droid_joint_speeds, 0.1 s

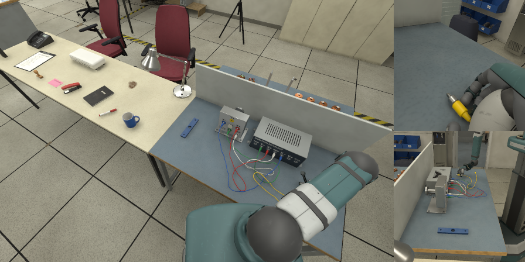R joints 60 88 88 -40 46, 365 -467 -3, 50 -1 -87, -9 -100 -4, 17, tips 17 25 106, 17 69 107, 6 44 74. Torso joints 867. Base. Camera 13 172 1010, 59 -1 -81, -1 -100 0

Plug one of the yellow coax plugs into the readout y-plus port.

[0.00, 0.02, -0.02, -0.02, -0.01, 0.82, 0.000, 0.000, 0.000, 0.000, 0.000, 0.000, 0.000, 0.000, 0.000, -0.001, 0.000, 0.000, 0.00]
